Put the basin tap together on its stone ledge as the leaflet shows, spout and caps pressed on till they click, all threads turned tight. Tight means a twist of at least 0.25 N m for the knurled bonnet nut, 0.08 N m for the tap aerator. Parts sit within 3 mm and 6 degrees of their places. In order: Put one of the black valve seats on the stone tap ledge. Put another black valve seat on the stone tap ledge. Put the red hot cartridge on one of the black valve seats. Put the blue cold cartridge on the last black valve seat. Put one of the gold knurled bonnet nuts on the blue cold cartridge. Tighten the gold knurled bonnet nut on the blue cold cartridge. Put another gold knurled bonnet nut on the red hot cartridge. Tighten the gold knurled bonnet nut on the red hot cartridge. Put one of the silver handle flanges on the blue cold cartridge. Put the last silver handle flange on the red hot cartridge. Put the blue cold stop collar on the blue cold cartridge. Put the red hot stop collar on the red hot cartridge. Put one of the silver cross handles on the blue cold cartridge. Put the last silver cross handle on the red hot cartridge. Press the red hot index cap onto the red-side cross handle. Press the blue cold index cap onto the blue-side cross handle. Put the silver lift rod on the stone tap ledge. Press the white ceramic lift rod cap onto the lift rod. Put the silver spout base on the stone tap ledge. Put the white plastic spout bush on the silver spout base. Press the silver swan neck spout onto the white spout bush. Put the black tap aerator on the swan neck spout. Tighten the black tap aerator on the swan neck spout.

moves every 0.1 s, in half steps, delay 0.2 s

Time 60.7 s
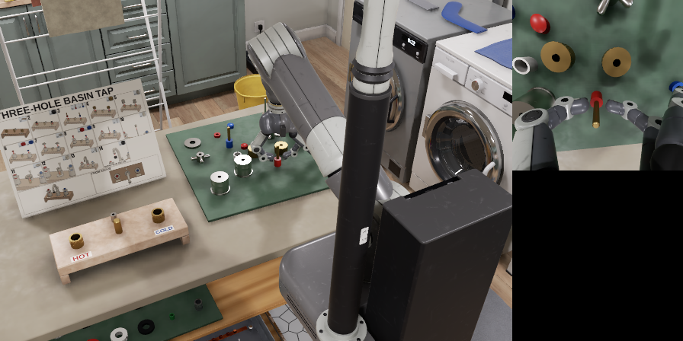C538 R512759591500600500598500518022t500476658i530624657m500522660r470622659e508633510

Rt500498500m500495500
R502500499m500498500
Rt500502497i500499501m500496497r500501499
Rt500503498i500497502r500499500
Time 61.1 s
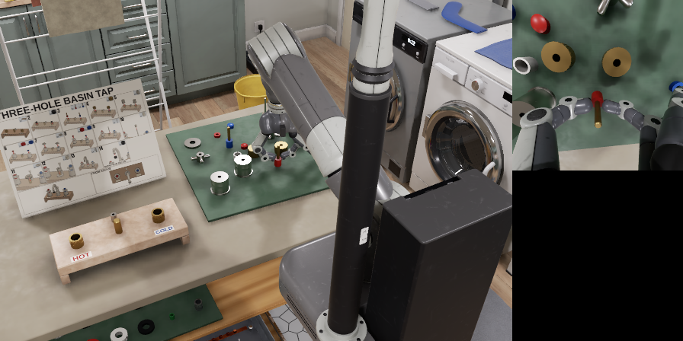C538 R512759591500600500598500518014t500479659i530624657m500516660r470622659e508633510

Rt500505498i500496503m500495497r500498501
Ri500496503m500494497r500498501
Rt500505498i500492506m500493497r500501500
Rm500492497r500502499
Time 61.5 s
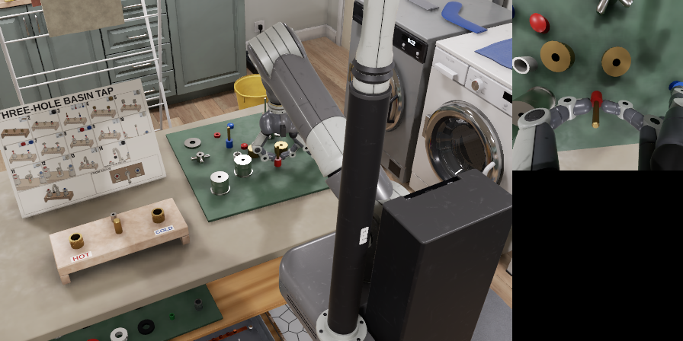C538 R512759590500600500598500518014t500479658i530621660m500516659r470617664e508633510

Rt500506497i500493505m500491496r500501499
R499496498i500494504m500490496r500498501
R493486495500498500500t500507497i500494504m500489495r500497502
R482472487500496500500t500508496i500494504r500495503
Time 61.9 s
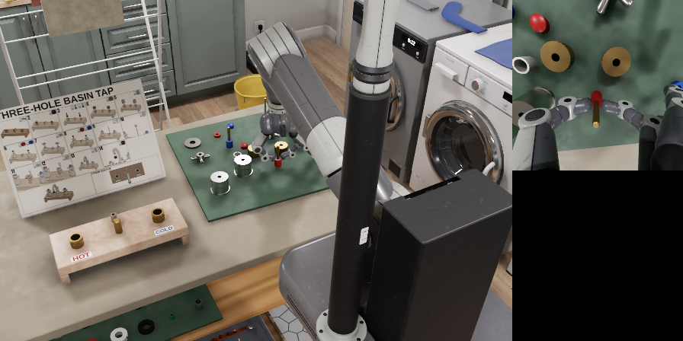C538 R513759590500600500598500518014t500479658i530614665m500516660r470617664e508633510

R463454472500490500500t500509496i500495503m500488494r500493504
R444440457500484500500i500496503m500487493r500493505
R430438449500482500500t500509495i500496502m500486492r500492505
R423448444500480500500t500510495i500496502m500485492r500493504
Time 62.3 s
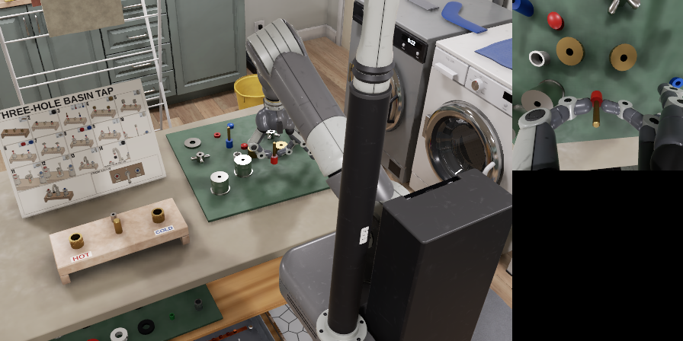C538 R507751586500600500597500524014t500479659i530606670m500516660r470610668e507626502

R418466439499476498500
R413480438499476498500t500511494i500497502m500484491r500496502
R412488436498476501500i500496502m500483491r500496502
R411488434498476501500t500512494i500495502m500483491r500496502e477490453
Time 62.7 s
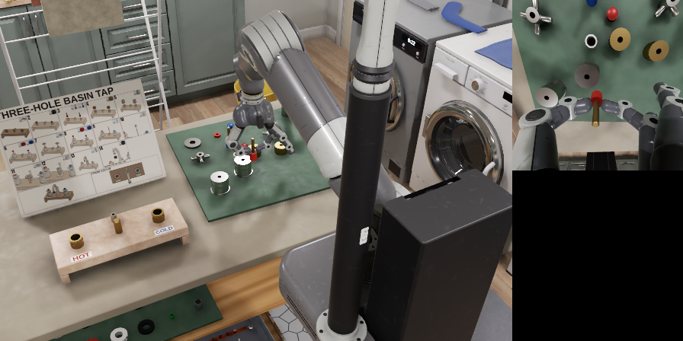C538 R489741573500600501592500539014t500479659i530602673m500516660r470602673e504618489

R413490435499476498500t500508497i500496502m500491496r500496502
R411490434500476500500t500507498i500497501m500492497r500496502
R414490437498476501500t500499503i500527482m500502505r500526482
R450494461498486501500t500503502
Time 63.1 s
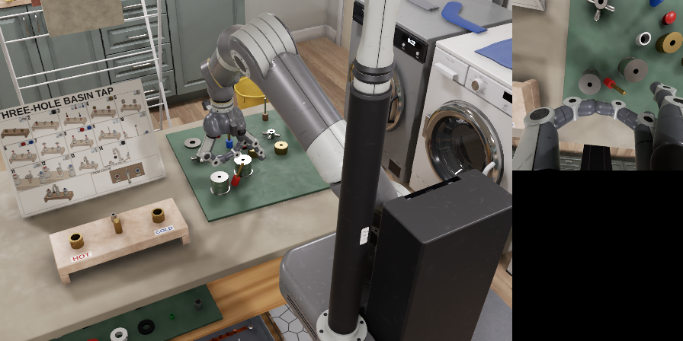C538 R470739558501600501583499556000t500487656i530597675m500505655r470598675e500616479

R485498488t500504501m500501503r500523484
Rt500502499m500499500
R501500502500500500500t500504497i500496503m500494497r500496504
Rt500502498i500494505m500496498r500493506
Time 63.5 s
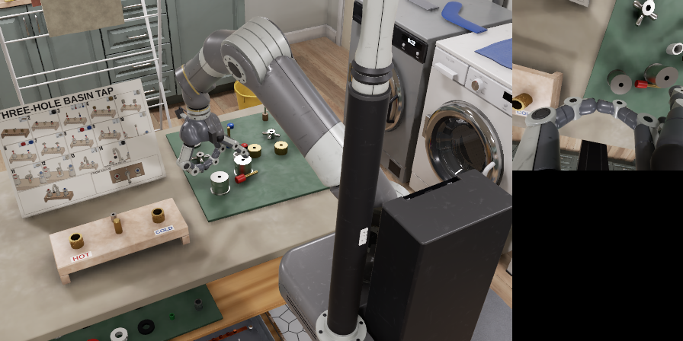C538 R460738551500600500578500563000t500487659i530623658m500508660r470624658e498616476

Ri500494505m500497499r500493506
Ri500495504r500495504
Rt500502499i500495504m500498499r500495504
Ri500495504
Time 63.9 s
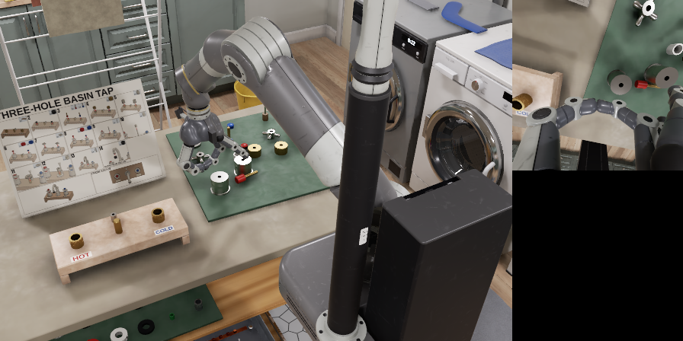C538 R460738551500600500578500563000t500487658i530618662m500507659r470618663e498616476

Rt500497503i500495504m500502503r500496503
Rt500481515i500491506m500521516r500492505
Rt500453522i500485509m500550523r500488507
Rt500433516i500482509m500574514r500485508
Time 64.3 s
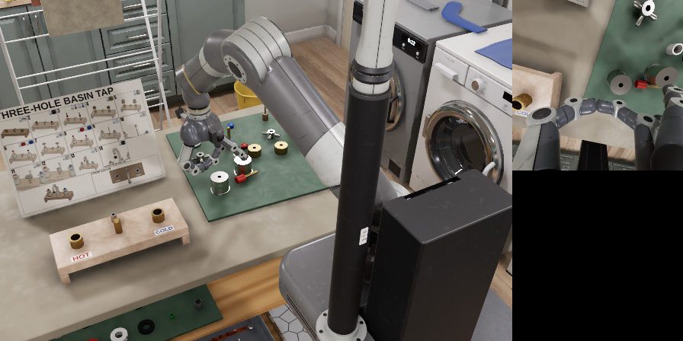C538 R460738551500600500578500563000t500486660i530612667m500508662r470613667e498616476

Rt500440505i500485507m500556505r500484508
Rt500463497m500535496
Rt500484496m500515496r500493503
Rt500491497
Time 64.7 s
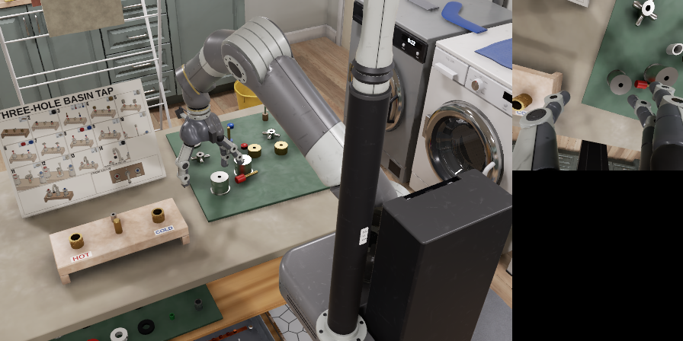C538 R460738551500600500578500563137t500420680i530593677m500580682r470595676e498616476

Ri500498500m500503498r500498500
Rt500505498i500490500m500492499r500490500
R504500503t500510499i500488500m500489500r500488500
R508500507t500509499i500488500m500489500r500489500
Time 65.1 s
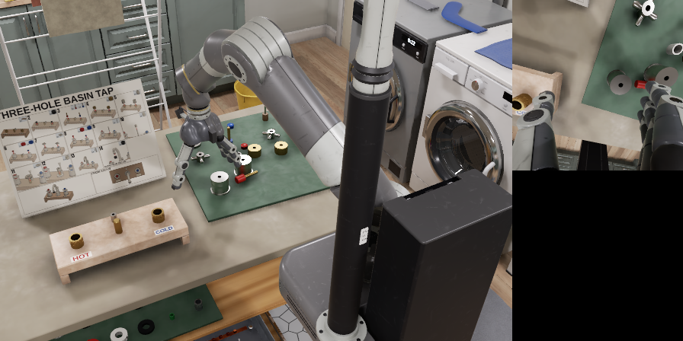C538 R460738551500600500578500563152t500409677i530589678m500589678r470590678e498616476

R510502510t500508499i500488500m500489500r500489500
R513502516500498500500t500507500i500488500m500489500r500489500
R517502520t500507500i500488500m500490500r500489500
R520502525500498500500t500507500i500488500m500489500r500489500
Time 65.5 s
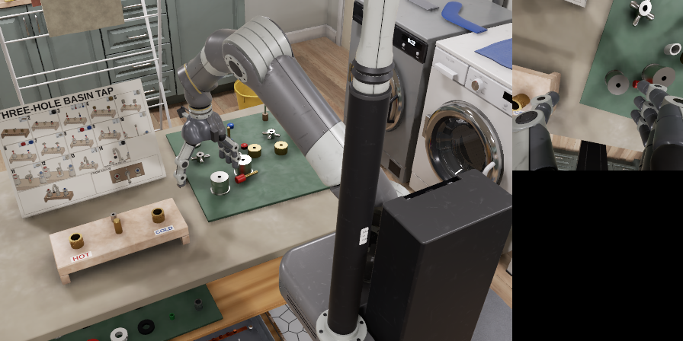C538 R462738553500600500578500563129t500421676i530573678m500574679r470574678e499616478

R522504529t500507499i500488500m500489500r500489500
R526504532500498500500t500508499i500488500m500489500r500489500
R529504532500496500500t500509499i500488500m500489500r500489500
R529504532t500510500i500488500m500489500r500489500
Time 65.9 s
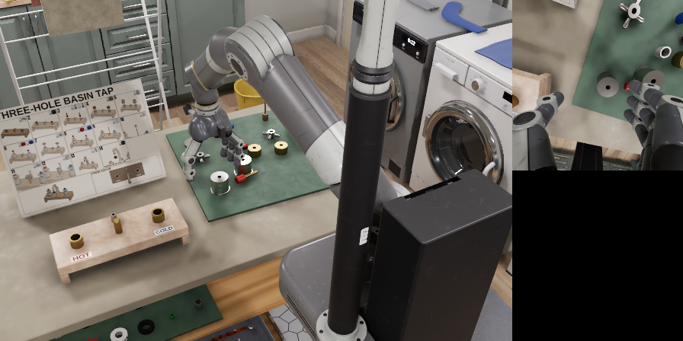C538 R467739559500600500577500564108t500429676i530558678m500560678r470560678e500618482

R527506533500498500500t500510500i500489500m500489500r500488500
R527506533500496500500t500511500i500495500m500489500r500490500
R529504534t500511500i500496500m500495500r500495500
R529502532501498502500t500511500m500496500r500497500
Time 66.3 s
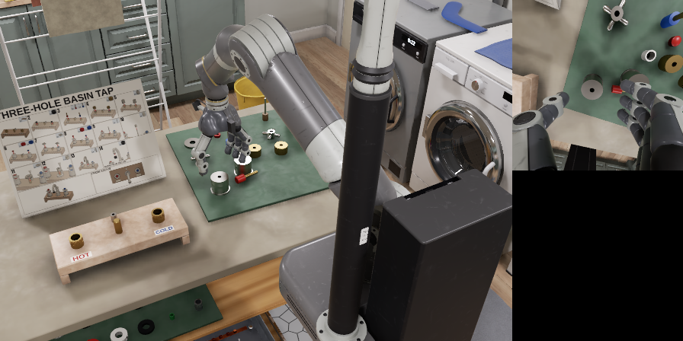C538 R473740566500600500575500566084t500440676i530544678m500547678r470546678e501620488

R529504532t500511500
R529506532500498500500t500502500i500498500m500497500r500497500
R526506532500496500500t500507499i500495499m500494499r500494499
R522506529t500501500i500499500m500499500r500499500
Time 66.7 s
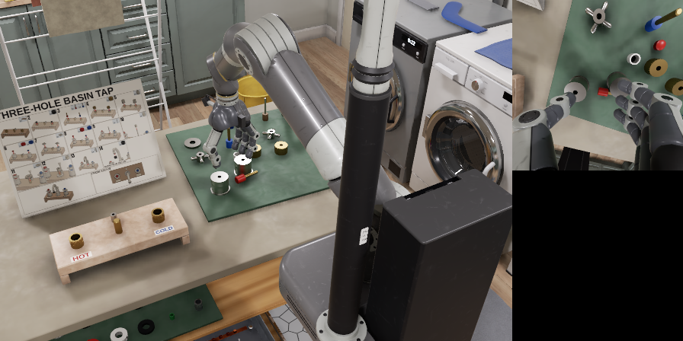C538 R479741574500600500574500567067t500452676i530542678m500542679r470543678e503622493

R521508523500498500500t500509499i500497499m500497499r500497499
R517510518t500502500i500502500m500502500r500502500
R512510514m500502500r500502500
R507508510
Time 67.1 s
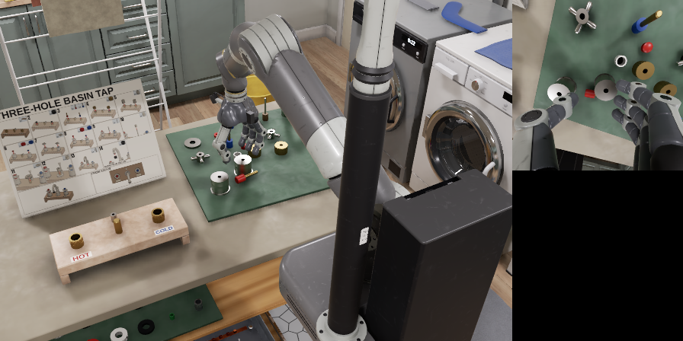C538 R484743580500600500572500569059t500456676i530539678m500539678r470539678e505624498

R506506506
hold
R501502502
R500500500
